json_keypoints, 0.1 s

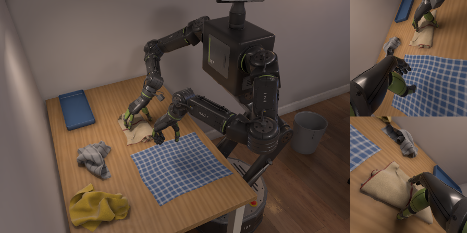R 442 -136 804, 1 0 -100, 100 6 1, 96, tips 15 -12 123, 21 101 126, 3 107 125, -13 107 121, -28 103 103. L 400 142 906, -12 13 -98, -71 68 17, 44, tips 15 -17 124, 21 -77 126, 4 -76 125, -13 -77 121, -27 -79 109. Base. Camera 716 948 1672, -31 -73 -60, -91 42 -4
{"right": {"points": [440.7, -135.3, 923.7, 384.1, -139.3, 803.1, 499.9, -132.3, 804.3], "thumb": [14.7, -12.3, 122.9], "index": [20.9, 101.5, 125.6], "middle": [3.5, 106.6, 125.1], "ring": [-12.6, 106.8, 121.2], "little": [-27.5, 102.8, 103.1]}, "left": {"points": [413.9, 126.7, 1024.0, 376.9, 163.7, 911.3, 422.3, 119.9, 900.2], "thumb": [15.0, -17.3, 124.2], "index": [21.3, -76.6, 125.6], "middle": [3.8, -76.0, 125.4], "ring": [-12.7, -77.1, 121.5], "little": [-27.5, -79.0, 108.9]}, "base": [0.0, 0.0, 0.000]}

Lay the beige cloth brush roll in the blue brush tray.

{"right": {"points": [440.2, -135.1, 918.7, 383.6, -139.1, 798.1, 499.4, -132.1, 799.3], "thumb": [14.8, -12.3, 122.9], "index": [21.1, 105.7, 123.9], "middle": [3.5, 106.8, 125.1], "ring": [-12.5, 106.8, 121.2], "little": [-27.8, 104.9, 102.5]}, "left": {"points": [413.9, 127.0, 1023.9, 376.9, 163.9, 911.2, 422.2, 120.1, 900.2], "thumb": [14.7, -17.2, 124.2], "index": [21.3, -76.5, 125.6], "middle": [4.1, -76.5, 125.8], "little": [-27.8, -79.3, 109.2]}}
